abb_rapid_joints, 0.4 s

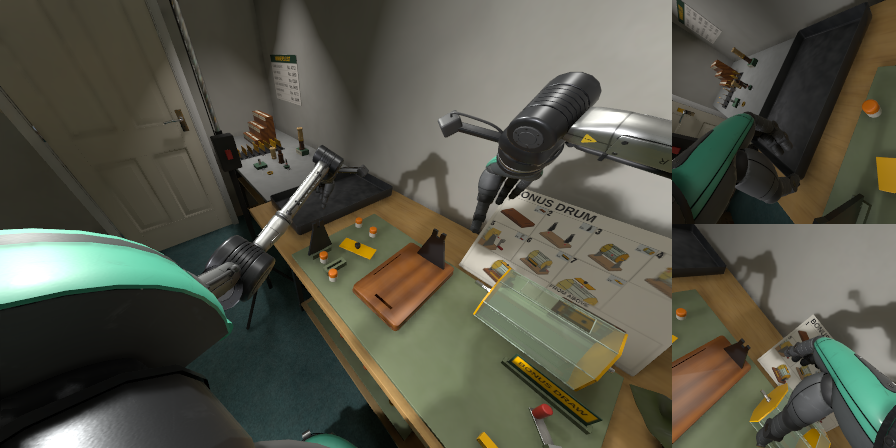R joints 100 20 -86 90 -117 84 -110, 545 18 350, 0 0 -100, 100 0 0, 96, tips 15 -12 123, 21 106 124, 4 106 125, -13 107 122, -28 104 102. L joints 45 28 -10 70 0 -82 28, 611 459 189, -8 17 -98, -80 -59 -3, 32, tips 15 -23 125, 24 -70 125, 6 -70 126, -10 -41 66, -22 -39 60. Torso joints 339. Base. Head 34 36. Camera 91 49 608, 64 45 -62, 56 -83 -2
T_ROB_R: MoveAbsJ [100.0,19.9,-85.7,89.6,-117.4,84.1,-110.0], vmax, fine, tool0;
T_ROB_R: g_MoveTo 96.0;
T_ROB_R: Set_thumb [15.0,-12.0,123.1];
T_ROB_R: Set_index [21.1,105.6,124.2];
T_ROB_R: Set_middle [4.0,106.3,125.3];
T_ROB_R: Set_ring [-12.5,106.7,121.6];
T_ROB_R: Set_little [-28.1,104.4,102.2];
T_ROB_L: MoveAbsJ [44.7,28.2,-9.6,70.4,0.1,-82.4,28.4], vmax, fine, tool0;
T_ROB_L: g_MoveTo 31.9;
T_ROB_L: Set_thumb [14.6,-23.3,124.7];
T_ROB_L: Set_index [24.0,-70.0,125.4];
T_ROB_L: Set_middle [6.3,-70.3,125.6];
T_ROB_L: Set_ring [-10.0,-40.5,66.1];
T_ROB_L: Set_little [-21.5,-39.1,59.8];
Set_torso [339.1];
Set_base [0.0,0.0,0.0];
Set_head [33.8,36.5];

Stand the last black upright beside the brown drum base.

T_ROB_L: MoveAbsJ [38.2,26.5,-5.6,80.5,-5.6,-94.0,43.8], vmax, fine, tool0;
T_ROB_L: Set_thumb [14.7,-23.1,124.7];
T_ROB_L: Set_index [23.9,-70.0,125.3];
T_ROB_L: Set_middle [6.3,-70.4,125.6];
T_ROB_L: Set_ring [-10.1,-40.5,65.7];
T_ROB_L: Set_little [-21.2,-39.2,59.3];
Set_base [-0.2,0.0,0.0];
